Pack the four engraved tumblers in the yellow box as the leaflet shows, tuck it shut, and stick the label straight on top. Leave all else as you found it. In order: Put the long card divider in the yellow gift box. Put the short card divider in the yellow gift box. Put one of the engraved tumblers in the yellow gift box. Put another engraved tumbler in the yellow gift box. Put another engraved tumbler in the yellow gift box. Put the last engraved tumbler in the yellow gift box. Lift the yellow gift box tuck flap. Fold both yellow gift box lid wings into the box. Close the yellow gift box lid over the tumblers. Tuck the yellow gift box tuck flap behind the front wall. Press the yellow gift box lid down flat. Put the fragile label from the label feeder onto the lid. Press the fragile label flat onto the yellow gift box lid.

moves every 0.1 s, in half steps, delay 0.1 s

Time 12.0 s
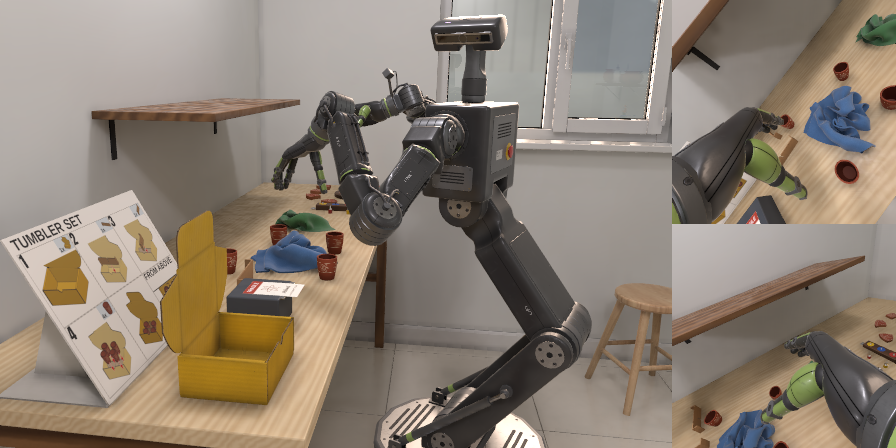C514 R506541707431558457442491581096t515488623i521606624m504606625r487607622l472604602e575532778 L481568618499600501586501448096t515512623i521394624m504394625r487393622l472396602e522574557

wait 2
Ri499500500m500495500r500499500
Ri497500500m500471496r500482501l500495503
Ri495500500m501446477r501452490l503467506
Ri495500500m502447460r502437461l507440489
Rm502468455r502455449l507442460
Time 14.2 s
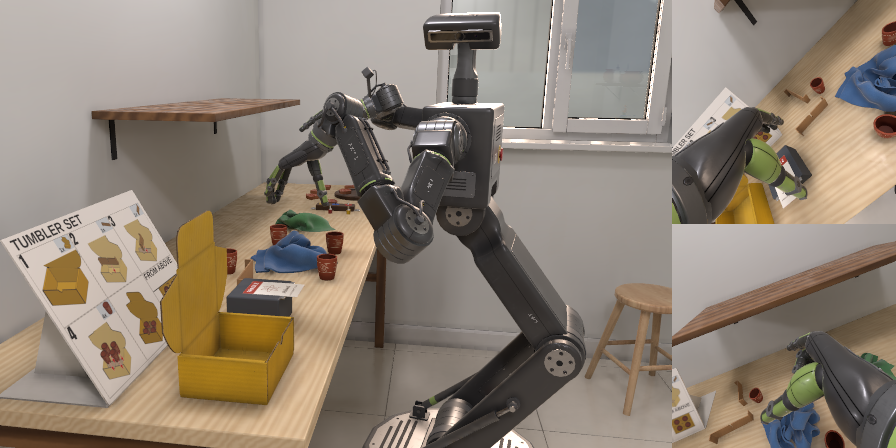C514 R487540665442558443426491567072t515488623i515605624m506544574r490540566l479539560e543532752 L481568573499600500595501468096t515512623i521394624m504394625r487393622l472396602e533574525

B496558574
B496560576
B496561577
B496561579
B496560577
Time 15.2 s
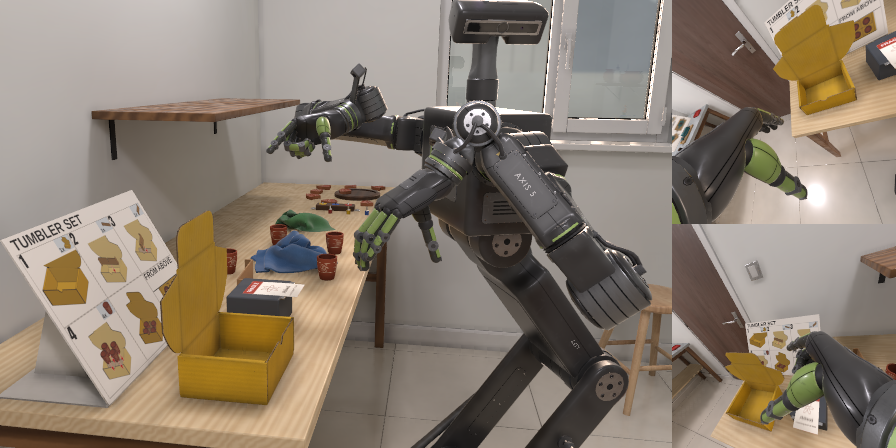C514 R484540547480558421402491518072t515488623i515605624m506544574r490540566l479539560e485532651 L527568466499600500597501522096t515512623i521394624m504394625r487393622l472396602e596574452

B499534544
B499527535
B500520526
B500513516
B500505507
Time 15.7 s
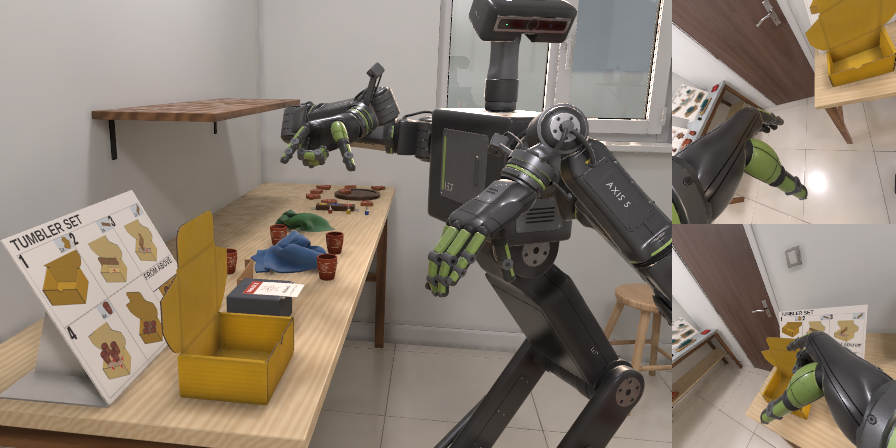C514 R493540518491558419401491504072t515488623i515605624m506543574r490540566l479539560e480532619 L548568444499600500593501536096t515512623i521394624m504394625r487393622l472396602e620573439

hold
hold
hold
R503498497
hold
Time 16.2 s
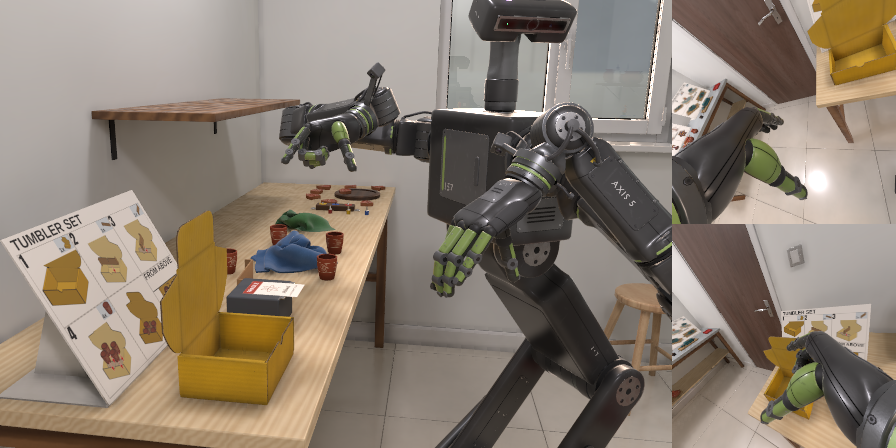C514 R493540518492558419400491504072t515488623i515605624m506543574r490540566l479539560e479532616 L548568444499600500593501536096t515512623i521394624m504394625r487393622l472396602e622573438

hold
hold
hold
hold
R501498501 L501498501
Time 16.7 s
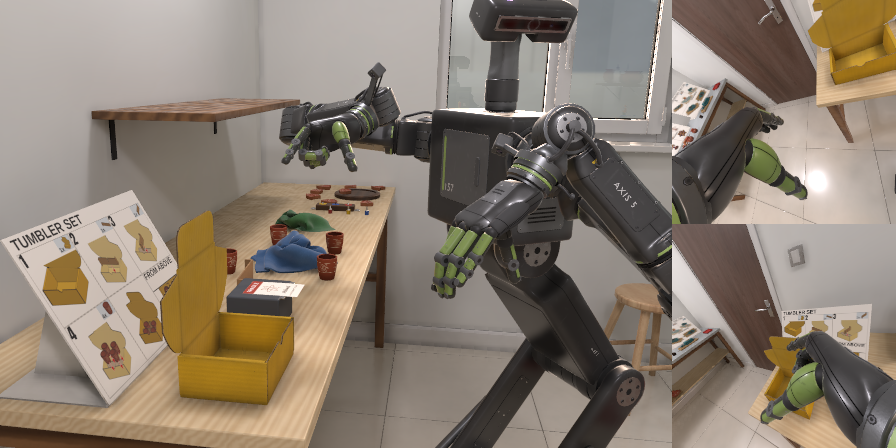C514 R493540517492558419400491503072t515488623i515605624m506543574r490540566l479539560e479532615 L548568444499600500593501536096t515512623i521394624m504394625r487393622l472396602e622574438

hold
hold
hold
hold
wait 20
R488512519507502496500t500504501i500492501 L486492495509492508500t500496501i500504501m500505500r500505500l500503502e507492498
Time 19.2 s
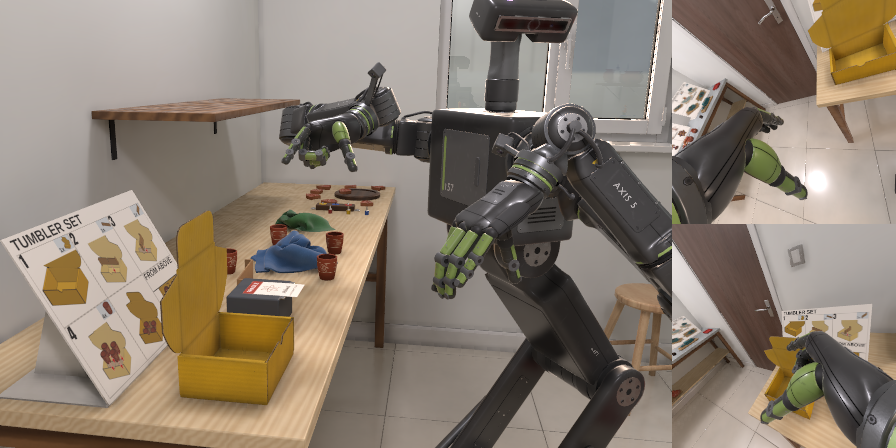C514 R493540517492558419400491503072t515488623i515605624m506543574r490540566l479539560e479532615 L548568443499600500593501536096t515512623i521394624m504394625r487393622l472396602e622574438

R473530538515502492500t500512502i500483502 L470484485516486515500t500489501i500512501m500512500r500512500l500509505e510486495
R458544554521504489500t500511501i500484501 L463482481520482519500i500513501m500512500r500512500e503490497
R451552564525504488500t500513500i500487500 L460482482521480522500t500487500i500512500m500512500r500512500l501509504
R450556568525504488500t500510500i500488500 L460482482521480522500t500488500i500511500m500512500r500512500l501510503
R450556568522504491500t500511500i500487500 L460482482521482522500t500487500i500511500m500512500r500512500l500510502
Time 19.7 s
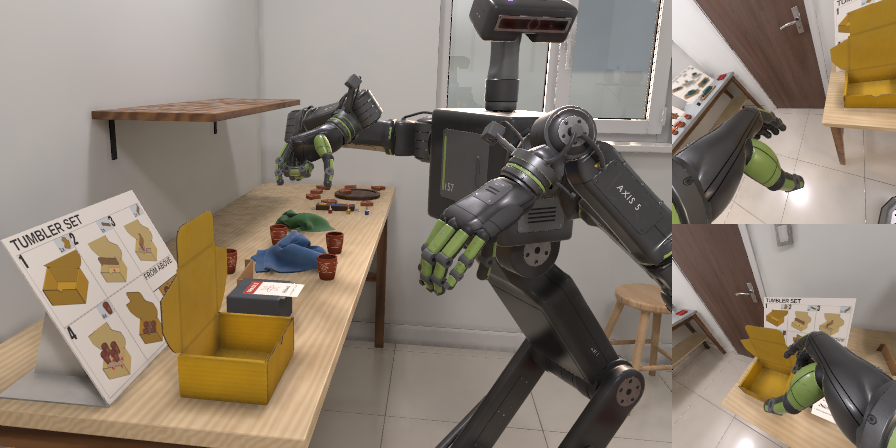C514 R484551529496572430400499505047t515502624i515586625m506543574r490540566l479539560e482535628 L539564439483597515586507550074t515498624i521410626m504408625r488408622l472406607e623572438

R453558571517502494500t500512500i500488500 L460482482521480522500t500486500i500511500m500512500r500512500l500514501
R456560574511500497500t500511500i500488500e541524588 L460482482522480520500t500499500i500502500m500504500r500506500l500506500
R457560578t500510500i500490500e553524593 L461482483521480522500t500489499i500505499m500503499r500505500l500505500
R459558579499500501500t500509500i500495500e564520595 L461482483521480522500t500498500i500505500m500505500r500504500l500503500
R460560581497500503500t500510500i500496500 L461484483521480522500t500497500i500505500m500505500r500504500
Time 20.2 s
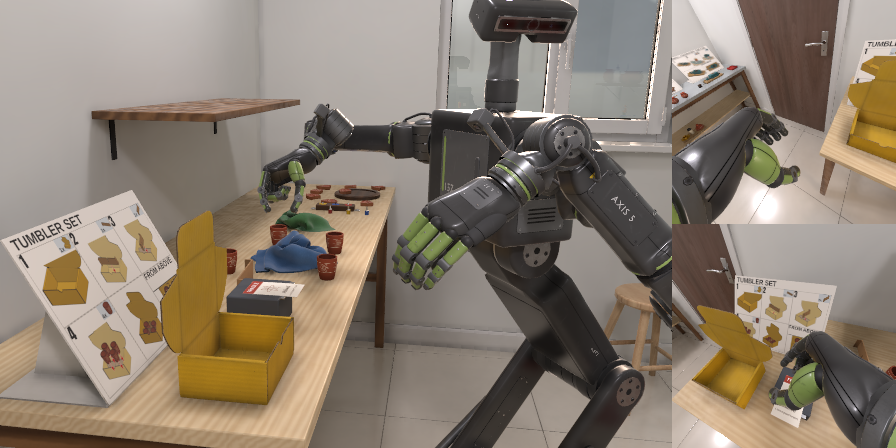C514 R472568549498579439400503506022t515518625i515568625m506543574r490540566l479539560e492542650 L527560434461587529574511566048t515484624i521421625m504420625r488422622l473420609e619574437

R463558578496500504500t500503499i500495499 L461482483519482521500t500499500i500503500m500504500
R463560578499502504500t501516496i502480494m500500498r500501498l500501498 L461486483521482522500t501483497i500508499m500503499l500501500
R462558579503504503500t500505499i500495499m500501500r500501500l500500499 L460484482521480522500t500498500i500501500m500501500
R462558576506506503500t501519495i502486495m500500498r500501498l500500498 L460484482522480520500t501490498i500506499m500504499
R462558576509510503500t499496502i498511503m500500501r500500501l500500501 L460484482522480520500t499508502i500496501m500499501
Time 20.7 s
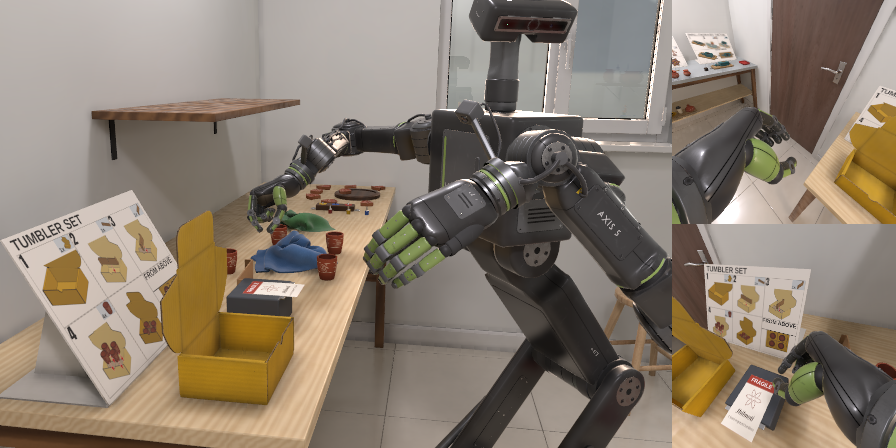C514 R461585570495578438400500508003t516532623i516556623m506544573r490541565l479539559e510544670 L515555430439571536559509580032t515475623i521429625m504426625r488425622l473423609e614577438

R462560576513512501500l500500501 L460486482521480522500t500506501
R460558575516514501500 L458486483521480522500m500498501
R460558575518516501500 L461486486520482519500t500503500i500499500
R464554571518516501500 L468488487518484516500
R471546558516512501500 L483492492510490510500
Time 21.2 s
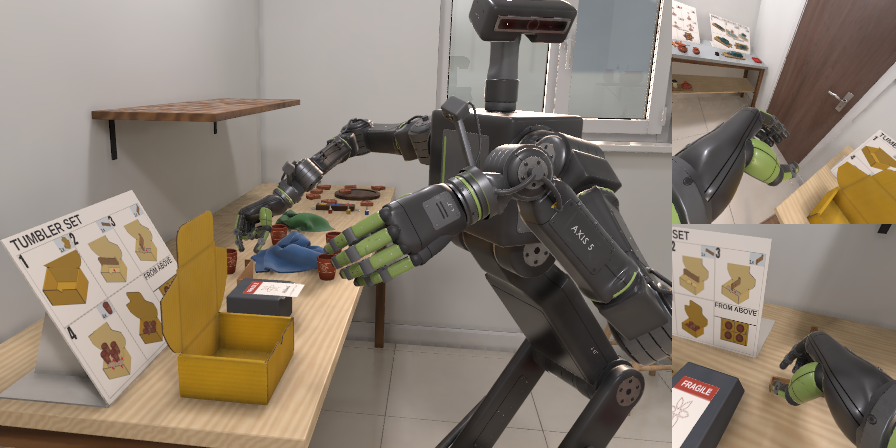C514 R450601591488586451402497520010t515529624i515564625m506544574r491540566l479539559e518544675 L503550425422550537543501590040t515481624i521426626m504426625r488425622l473423609e606582439

R480530542510508501500 L496496499
R491514522506506500500
R499504507
hold
hold
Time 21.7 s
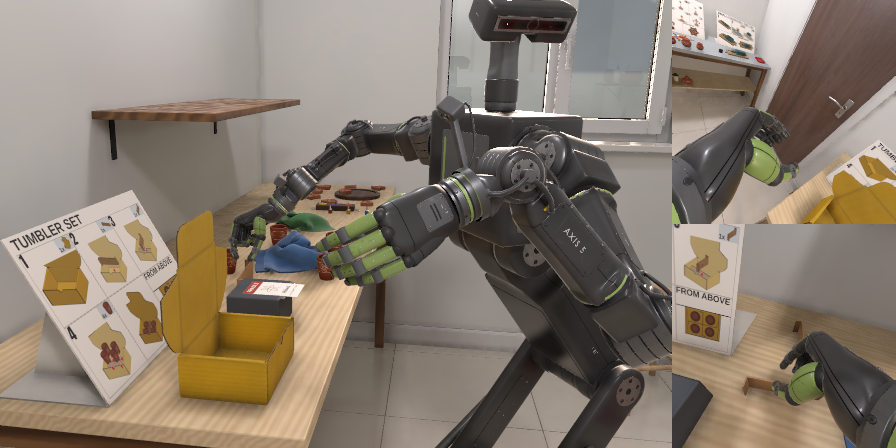C514 R446608599485589457403496525011t515528624i515564625m506544574r491540566l479539559e518544675 L501550424420547536541500591040t515481624i521426626m504426625r488425622l473423609e603583439

hold
hold
R503496500
L504496501
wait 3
R503512497501498501500
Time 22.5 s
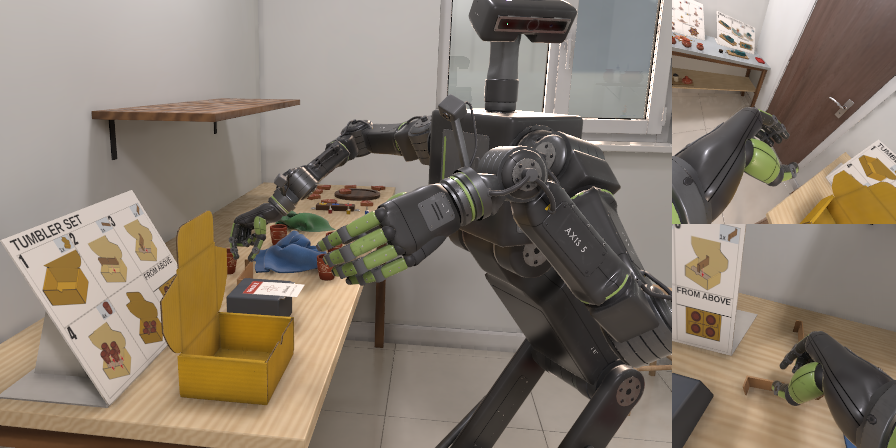C514 R447607599485589457403496525011t515528624i515564625m506544574r491540566l479539559e518544675 L502550424420547536541500591040t515481624i521426626m504426625r488425622l473423609e604583439

R504528496
R504536496500498500500
R503534497
R501530499
R503526500
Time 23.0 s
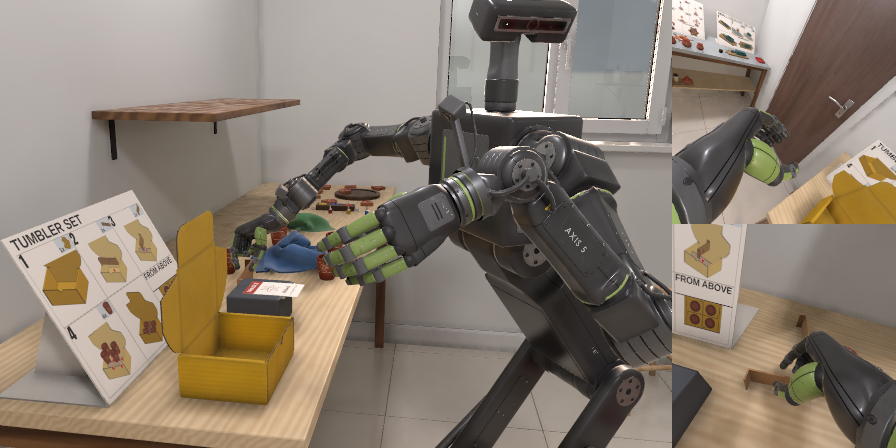C514 R447614598485589457403495524011t515528624i515564625m506544574r491540566l479539559e516547674 L502550424420547536541500591040t515481624i521426626m504426625r488425622l473423609e604583439

R501514501
R501504501
hold
Rt500506500i500496500
hold
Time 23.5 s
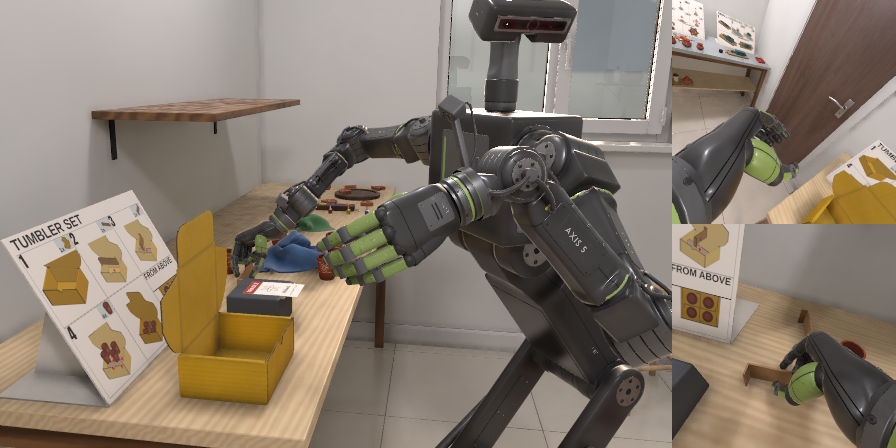C514 R447618598485589457403495524011t515528624i515564625m506544574r491540566l479539559e515548673 L502550424420547536541500591040t515481624i521426626m504426625r488425622l473423609e604583439

Ri500496500
Rt500505500i500496500
Rt500504500i500496500
Rt500505500i500495500
Rt500505500i501495500
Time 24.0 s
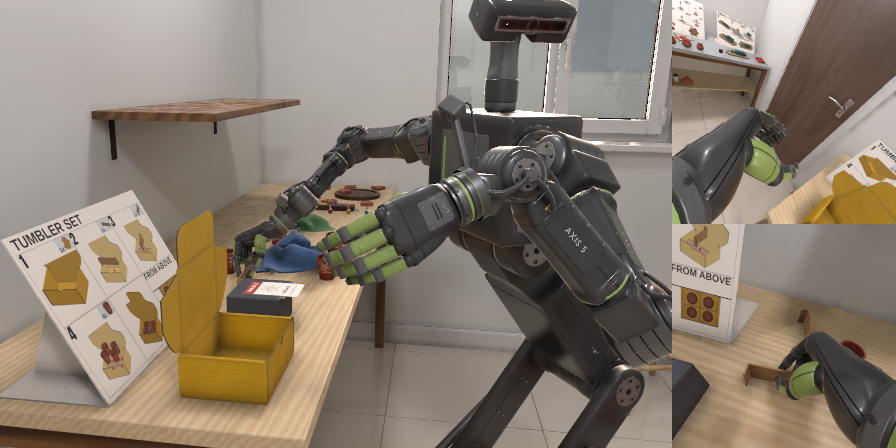C514 R447618598485589457403495524000t515537625i516558625m506544574r491540566l479539559e515548673 L502550424420547536541500591040t515481624i521426626m504426625r488425622l473423609e604583439

Rt500505500i501495500
Rt500505500i501495500
Rt500503499i500496499
Rt501507497i501492497m500500498r500500498l500500498
Rt501511495i502488494m500500497r500500497l501500497
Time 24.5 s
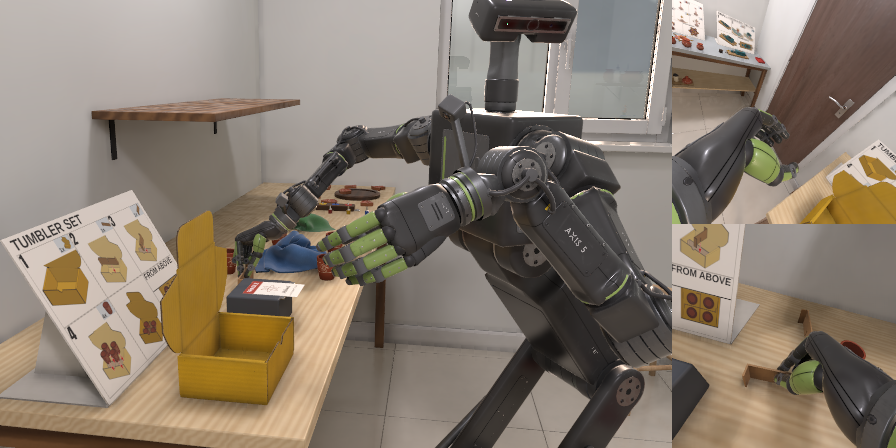C514 R447618598485589457403495524000t515540625i516554626m506544574r491540566l479539559e515548673 L502550424420547536541500591040t515481624i521426626m504426625r488425622l473423609e604583439

Rt502513495i502491496m500500497
R500494500m500500497r499500497l501501497
R500472500m500500497r499500497
R503446497t501511496m500500497l500500498
R508426477499498501500m500500497r500500497l500500498
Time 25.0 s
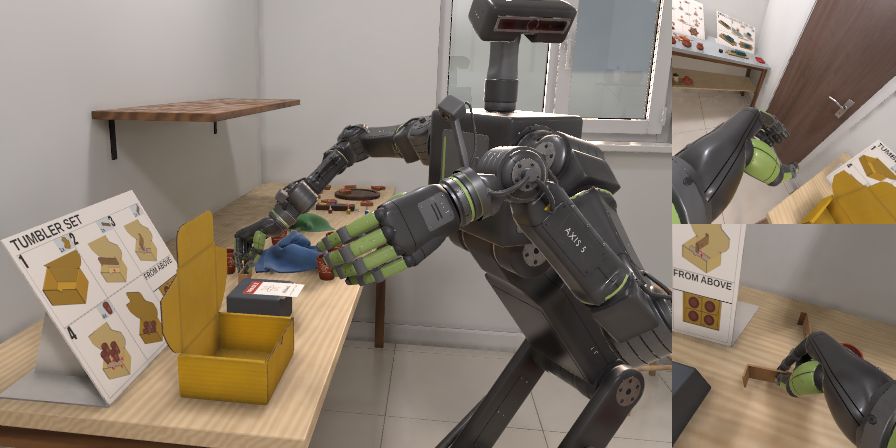C514 R447614598485589457403495524000t515541624i517554626m506544569r490540561l479540555e516548674 L502550424420547536541500591040t515481624i521426626m504426625r488425622l473423609e604583439

R514418453499496501500e487486493
R518422434500496500500m500500497r500501497l500501498e468492478
R521432421500496500500
R523442414500496500500m500500497r500501498l500501498
R524450410
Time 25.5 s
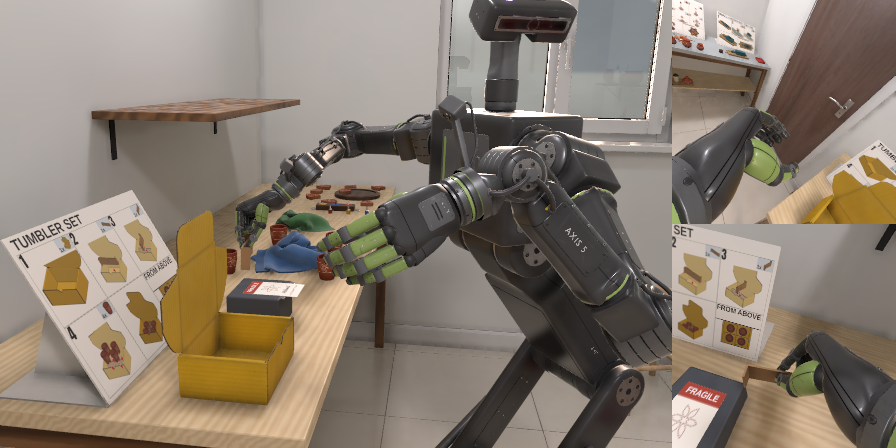C514 R451595582486589456402495521000t515541624i517554626m506544565r490541558l478541552e511545670 L502550424420547536541500591040t515481624i521426626m504426625r488425622l473423609e604583439

R527460404
R529470401500502500500i501489496m500501499r500501499l500501499
R528478400e430510405
R528486397500504500500e434508392
R523492396500504500500e444512384
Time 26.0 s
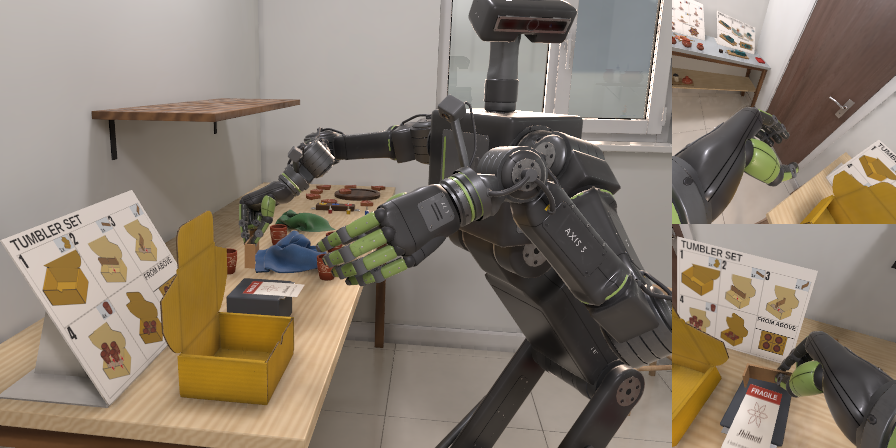C514 R457587555486589457402495521000t515541624i516554626m506545563r490542556l478542551e492549650 L502550424420547536541500591040t515481624i521426626m504426625r488425622l473423609e604583439

R519498397500504500500e455512387
R511506398499504501500
R506512396499504501500
R502516398499504499500
R500518401499504499500t502510497r499501499e496510393
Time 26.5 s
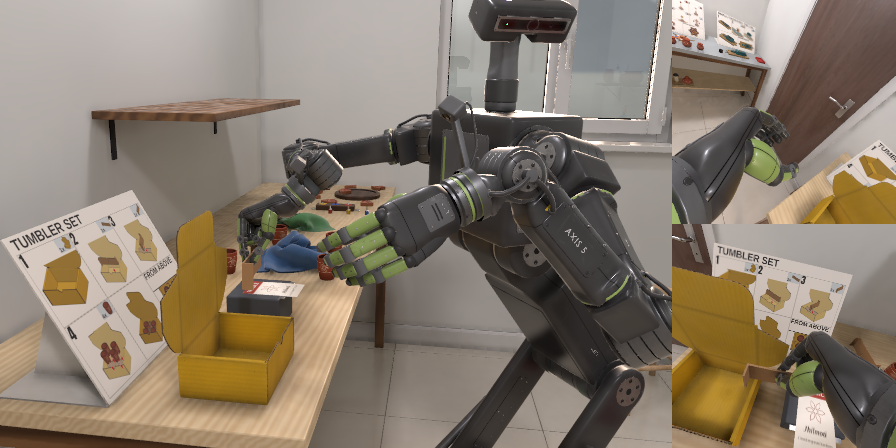C514 R460588526484589458403495525000t515541624i516554626m506545563r490542556l478542551e481553619 L502550424420547536541500591040t515481624i521426626m504426625r488425622l473423609e604583439

R497520401499504501500e504506394
R495520400499504501500e512508396
R495520400500504500500e519506397
R497520404500504500500
R497516424499504501500
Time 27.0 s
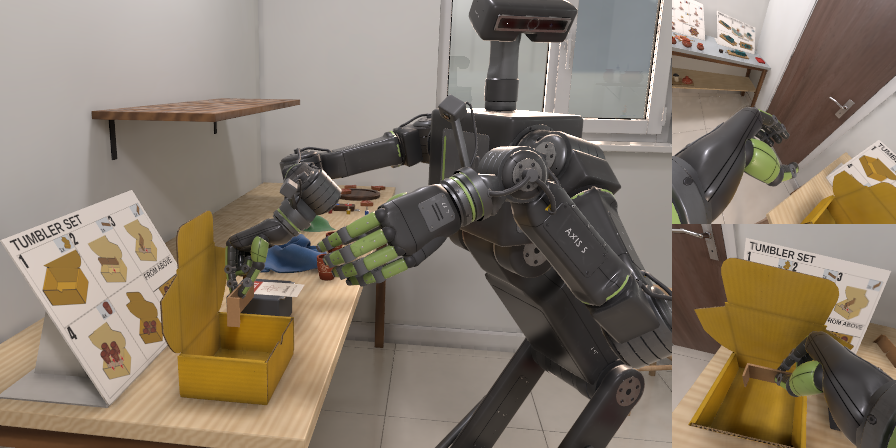C514 R459594498483589459404495529000t515541624i516554626m506545563r489543556l478542550e482555590 L502550424420547536541500591040t515481624i521426626m504426625r488425622l473423609e604582439

R498510446
R498504473
hold
hold
hold
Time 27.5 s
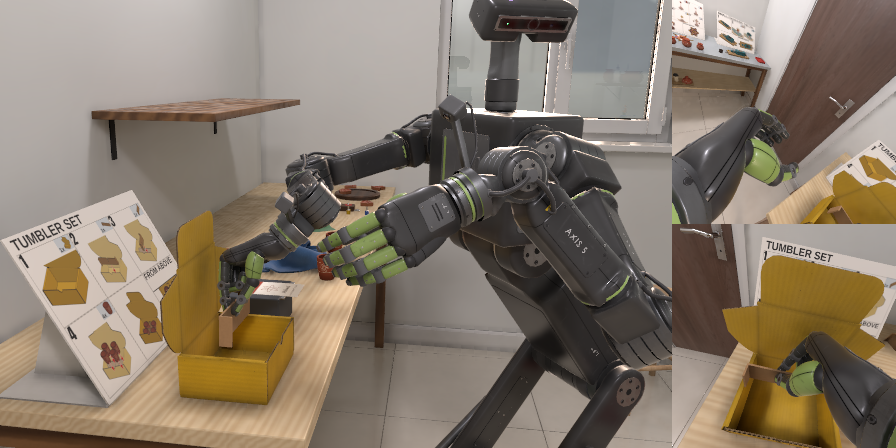C514 R458597488482589458405495530000t515541624i516554626m506545563r489543556l478542550e487557577 L502550424420547536541500591040t515481624i521426626m504426625r488425622l473423609e604583439

hold
hold
hold
R500498506
hold
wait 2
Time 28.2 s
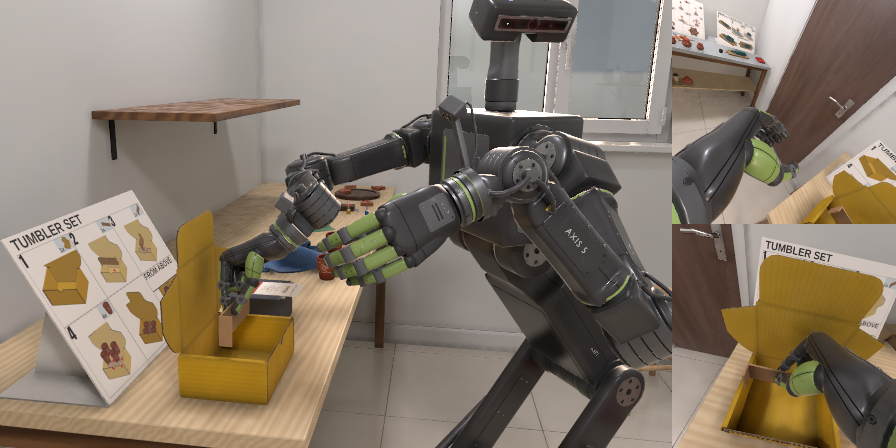C514 R458597488482589458405495530000t515541624i516554626m506545563r489543556l478542550e487557578 L502550424420547536541500591040t515481624i521426626m504426625r488425622l473423609e604583439

R503522500501500499500
R504550498506500497500
R503566500e512524487
R501566501
R500556503
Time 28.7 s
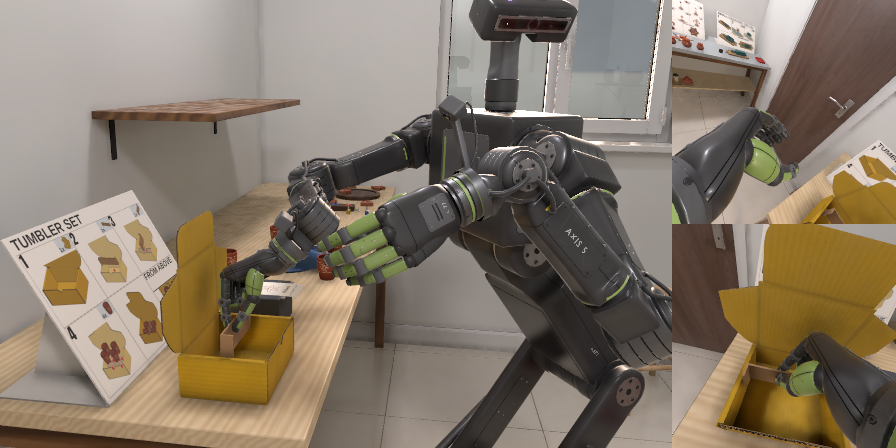C514 R459606488483590461405495530000t515541624i516554626m506545563r489543556l478542550e488560576 L502550424420547536541500591040t515481624i521426626m504426625r488425622l473423609e604583439

R502542504
R502532504
R501522501t502508498i502492497
R501510501t501503499i501497499
Rt500499500i500501500
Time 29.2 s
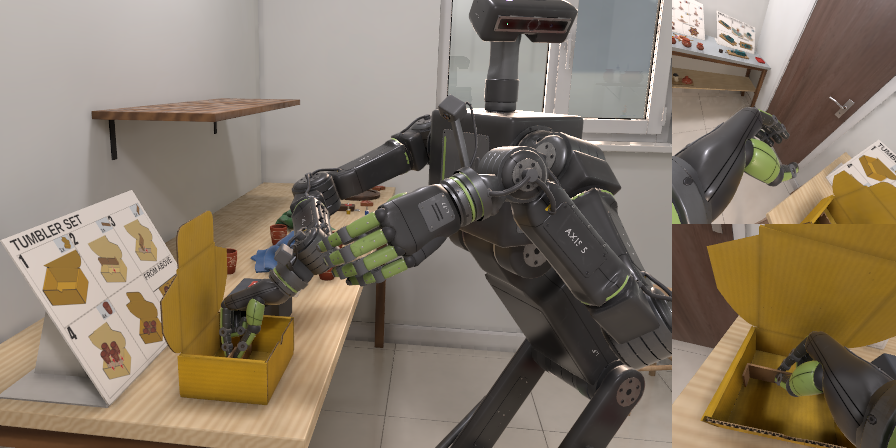C514 R458618488483590460405495530000t515541624i516554626m506545563r489543556l478542550e491566576 L502550424420547536541500591040t515481624i521426626m504426625r488425622l473423609e604583439

Rt499496500i499503500
Rt500494500i499505500
Rt500492500i499507500m500498503r500498504l501498504
Rt500495500i499505500m500499507r500499503l500499503
Rm500499505r501498507l501498506
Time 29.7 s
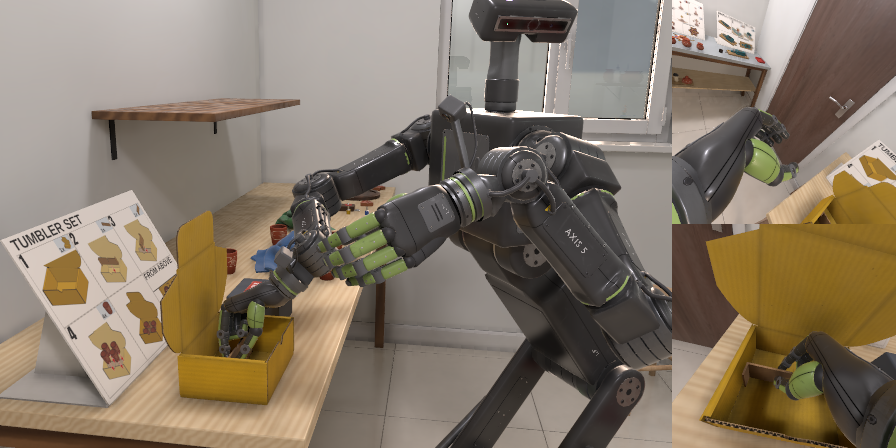C514 R458619488483590461405495530002t515535624i516559626m506544563r489542556l478542551e491567576 L502550424420547536541500591040t515481624i521426626m504426625r488425622l473423609e604583439

Rm500500503r500499504l500499502
Rm500500502l501498504
Rm500500502r500500502l501499503
Rm500500502r500500502
Rm500500502r500500502
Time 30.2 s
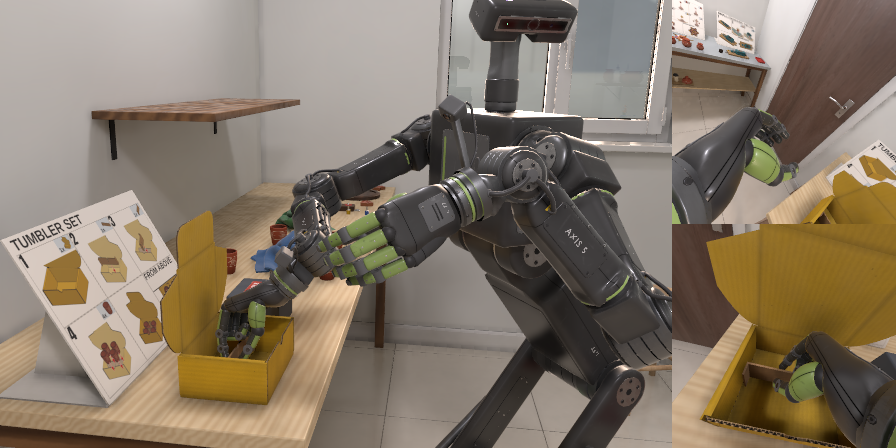C514 R459618488483590460405495530005t515532624i515562626m506543570r490540563l479539557e491567576 L502550424420547536541500591040t515481624i521426626m504426625r488425622l473423609e604583439

R500492503m500500502r500500502l500500501
R500470503m500500502r500500502
R500446506t500496500i500504500m500500502e487470502
R502426521500494500500m500500502e475460523
R504420542503486500500e468462549
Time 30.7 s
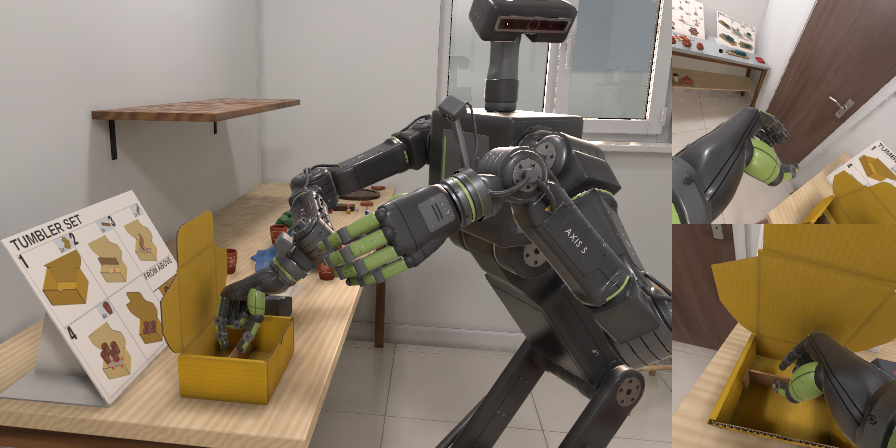C514 R459611488483590460405495530007t515531624i515563626m507543573r490540566l479539559e489564576 L502550424420547536541500591040t515481624i521426626m504426625r488425622l473423609e604583439

R508442570507476501500e464470579
R510468592510468504500e465476604
R510480600511464502500e474480615
R512484601511464502500e484478617
R513482600511464502500e493474619
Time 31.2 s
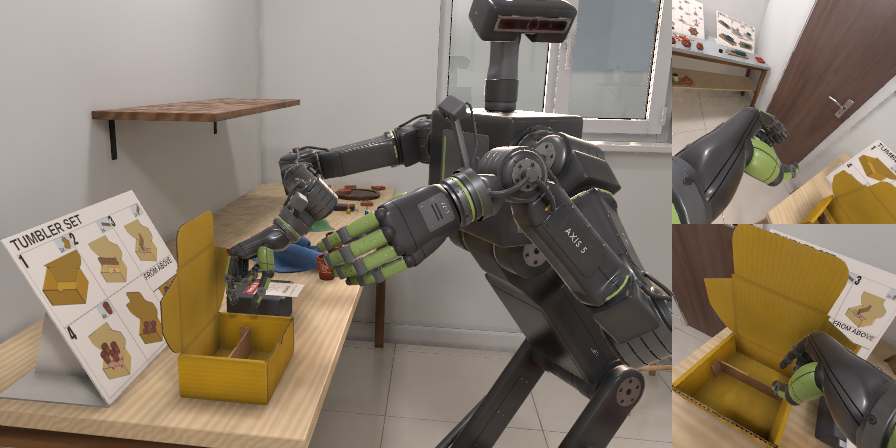C514 R461599510491593464400492504011t515528624i515565626m507543574r490540566l479539559e481556599 L502550424420547536541500591040t515481624i521426626m504426625r488425622l473423609e604583439

R512484599511464502500e503474617
R510484597510464501500e512470618
R510484597510464501500
R503484593510466504500
R494484588510466507500
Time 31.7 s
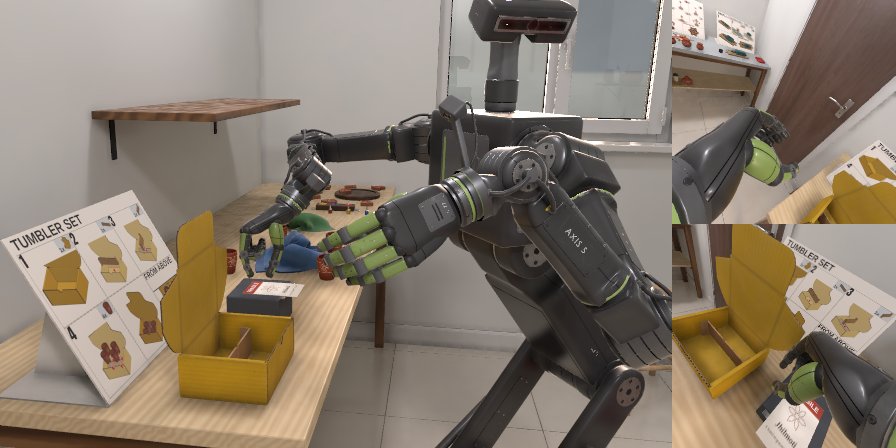C514 R464595536500596472405491470011t515528624i515566626m507543574r490540566l479539559e483548632 L502550424420547536541500591040t515481624i521426626m504426625r488425622l473423609e604583439

R483486580512466508500
R470488573512468511500
R455490565512470514500
R448490558513470515500e525476537
R437490550513470518500
